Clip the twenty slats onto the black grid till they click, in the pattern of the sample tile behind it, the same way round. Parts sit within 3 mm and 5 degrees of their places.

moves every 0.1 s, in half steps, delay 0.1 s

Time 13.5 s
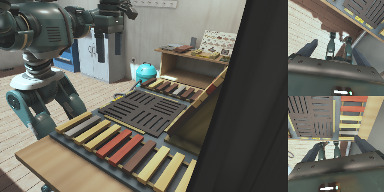C526 R472541403500600500470500404110e405498373 L460538499500600501470501405110e466495572

hold
B504502495
B515507483
B529514468
B542519455
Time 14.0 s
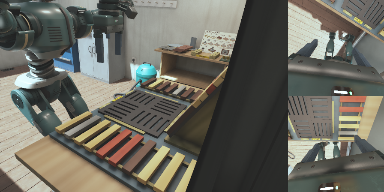C526 R473541401500600500467500406110e405498373 L464538496500600501467501406110e471495570

B549522447
B550522445
B546521449
B537517459
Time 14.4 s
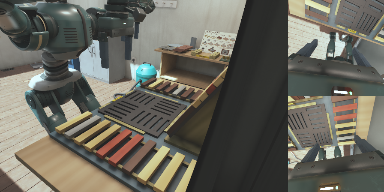C526 R481541387500600500453500412110e408498371 L487538484500600501452501412110e503495556

B524511473
B510504489
hold
hold
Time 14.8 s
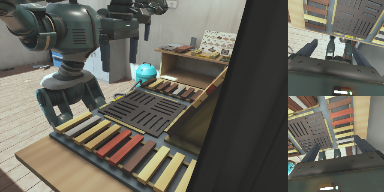C526 R484541381500600500447500415110e410498369 L496538477500600501446501416110e521495546

hold
hold
hold
hold
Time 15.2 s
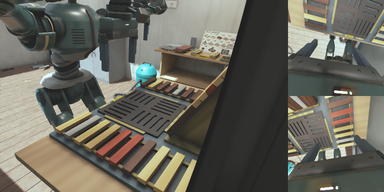C526 R483541381500600500447500415110e410498369 L495538477500600501447501415110e520495546

hold
L502500498
L505502493496502499500
L507504484491502498500
L512504477487504496500
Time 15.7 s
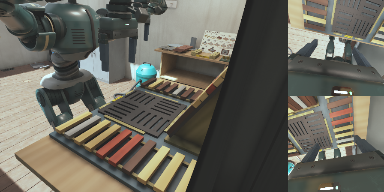C526 R483541381500600500447500415110e410498369 L496538476501600499446499416110e520495546

L517504470482506493500
L521502463478508492500
L526502454473508489500
L531498447469510488500
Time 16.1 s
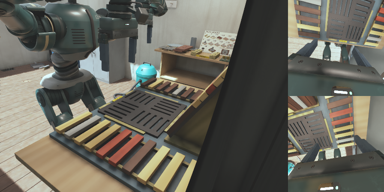C526 R483541381500600500447500415110e410498369 L500539469505599485442491419110e521498547

L534494445466514484500
L539488440464516480500e503514514
L541480437461518475500
L542472435458520471500
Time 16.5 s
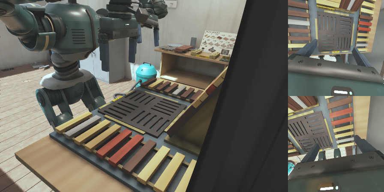C526 R483541381500600500447500415110e410498369 L508537456515590459431480430110e522501548

L543462437455524466500
L541452439456526460500
L538444444455528456500
L531436449456528449500
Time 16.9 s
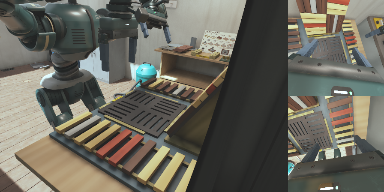C526 R483541381500600500447500415110e410498369 L517528442526566429414482452110e523506551

L522430457457530443500
L510426468458532439500
L498426478459532433500
L486428489461532426500
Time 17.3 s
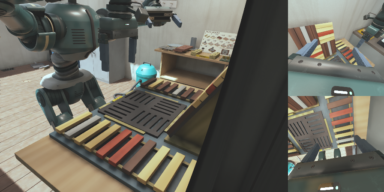C526 R483541381500600500447500415110e410498369 L521513434526528408404511476110e523512555

L471436499465532423500e496524521
L457448508468532419500e494520523
L442464517471532414500
L431482523475534411500
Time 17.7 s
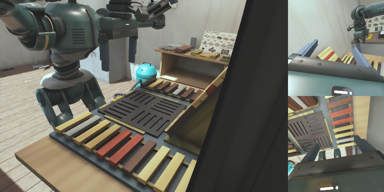C526 R483541381500600500447500415110e410498369 L513501434507493401422561490110e523518560

L426502530479534410500
L421526535481532410500
L420550540485532409500e492526524
Re500500500 L427570545489534409500e490524524
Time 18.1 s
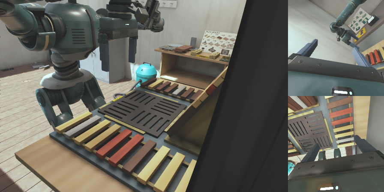C526 R483541381500600500447500415110e410498369 L496503441473485405476597491110e521523566

Re500500500 L436590549494534407500e490522522
L449608551499534411500e488520523
L463618554504536414500e489516518
L479626559507536417500e488514521
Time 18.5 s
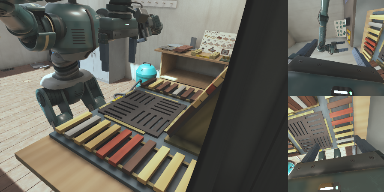C526 R483541381500600500447500415110e410498369 L483524452446511416540591486110e518528571

L494630562511534420500e487512519
L509626566516534426500e489510516
L524622571519534429500e488510521
L535614575522532435500e487508519
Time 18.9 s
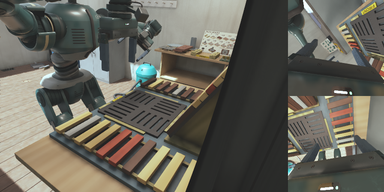C526 R483541381500600500447500415110e410498369 L483551466444551435579556476110e516531576

L543602575525530440500e489504518
L551590576526528444500e489504516
L555578575529526450500e492506510
L555566573530522456500e492506512
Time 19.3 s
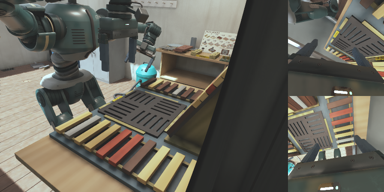C526 R483541381500600500447500415110e410498369 L493573483461582458590524464110e513532580

L554552569527520460500e490504514
L549540566526518465500e492502510
L546532560527514468500e495502505
L543524553524512475500e495502507
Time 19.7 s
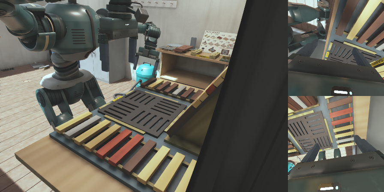C526 R483541381500600500447500415110e410498369 L504584498483597481588507453110e510533583

L535516546521510480500e495502507
L530512539517508482500
L522508530514506487500
L516504521510504490500
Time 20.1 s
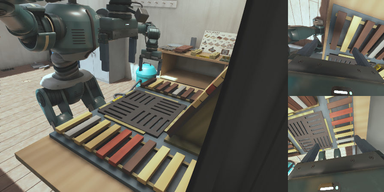C526 R483541381500600500447500415110e410498369 L511587507496600496585501447110e509534584

L511502514507502495500
hold
hold
hold
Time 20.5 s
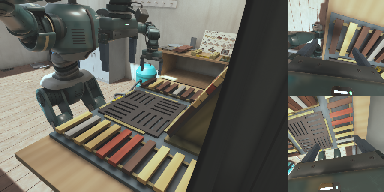C526 R483541381500600500447500415110e410498369 L513587510499600500584501446110e509533585

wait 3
L498500500
hold
hold
R494508501500516500460 L500500500500500498460
R487518505500532500460 L500502500500500498460
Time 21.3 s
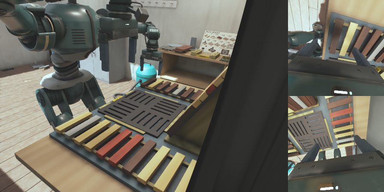C526 R483541381500600500447500415110e410498369 L513587510500600500584500446110e509533585

R475530509500538500460 L500504500500500500460
R465540511500538500460 L500504500500500500460
R460548512500538500460 L500506498500500500460
R456552515500538500461 L500506498500500500461
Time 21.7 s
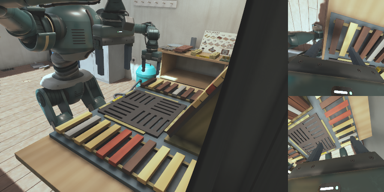C526 R478547383500600500427500432081e405500367 L513588510500600500584500446081e509533585

R456552515500538500500 L500506500
R458552514500538500500e461516489 L500506500
R458552514500538500500e466514492 L500506500
R456552515502538500500e464518493 L500506500
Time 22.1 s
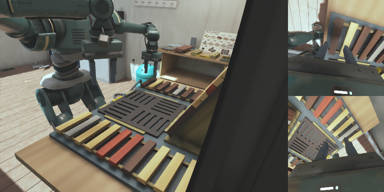C526 R468559386500600499410500456045e397504364 L513589510500600500584500446045e509534585

R456552515502538500500e462520493 L500506502
R456552515500538500500 L500506500
R456552515500538500500 L500506500
R458552512500538500500 L500504500
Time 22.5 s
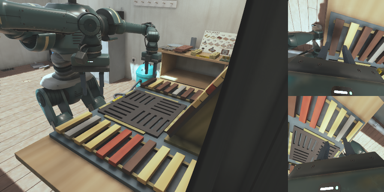C526 R459570389500600500401500483042e389508363 L513591510500600500584500446042e509534585

R458552512500538500500 L500504500
R456552515500536502500 L500506500
R456552515500536502500 L500506500
R458550514500538500500 L500506500
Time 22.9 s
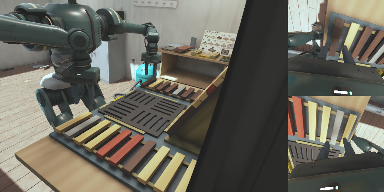C526 R449582392500600500401500511042e382514362 L513592510500600500584500446042e509534585

R463540511500538500500 L500506500
R469530510500538500500 L500506500
R479524508500538500500e486504501
R489518504500536500500 L500502500
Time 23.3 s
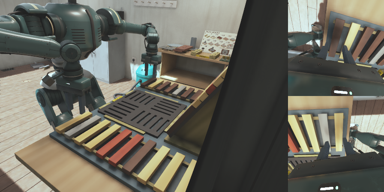C526 R441591395500600500408500539042e376519362 L513593510500600500584500446042e509535585

R496510501500522500500
hold
hold
hold
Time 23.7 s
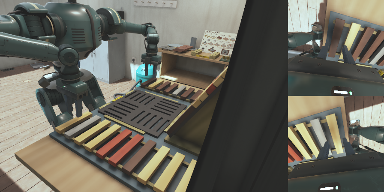C526 R439593396500600500416500554042e375519362 L513593510500600500584500446042e509534585

R498526500
R496552499502498500500
R496546499
R498526498500500500478
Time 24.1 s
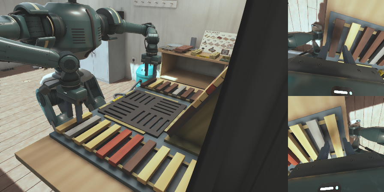C526 R439600395500600501416499554042e376521362 L513593510500600500584500446042e509534585

R500510502
hold
hold
hold
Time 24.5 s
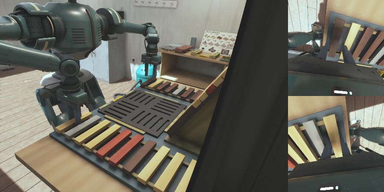C526 R439602396500600500416500554027e377522362 L513593510500600500584500446042e509534585

hold
R502500500500500500492
hold
R500494500
R498470500
R502448500
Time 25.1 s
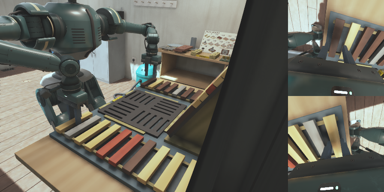C526 R439602396500600501416499554027e377522362 L513593510500600500584500446042e509534585

R515454505
R535472514
R565482522e582474494
R589486530e612470501
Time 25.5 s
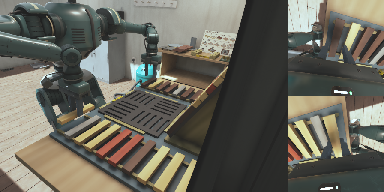C526 R443593397500600500416500554027e379519362 L513593510500600500584500446042e509534585

R600490534
R602494533
R600498534
R600502534
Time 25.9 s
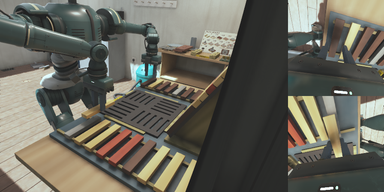C526 R463591404499600500416499554027e404514363 L513593510500600500584500446042e509535585

R602502533
R600504532e589500542
R591510529
R578516526
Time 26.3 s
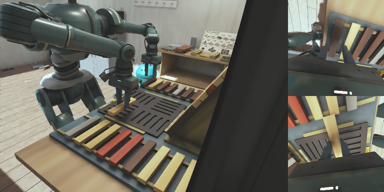C526 R485592411499600501416499554027e426515372 L513593510500600500584500446042e509535585

R554518518
R532514510
R515508503
hold
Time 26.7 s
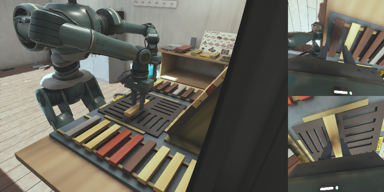C526 R498595416499600500416499554027e437518379 L513593510500600500584500446042e509535585

hold
hold
hold
R500520498 L496526501500502502500
R500538498500498500500 L494550503
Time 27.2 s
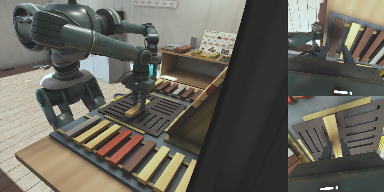C526 R498595416500600500416500554027e437518379 L513593510500600500584500446042e509535585

R500536498 L496546503
R500522500 L500528500
R500512500 L500514498
R500506500500500500510 L500506498
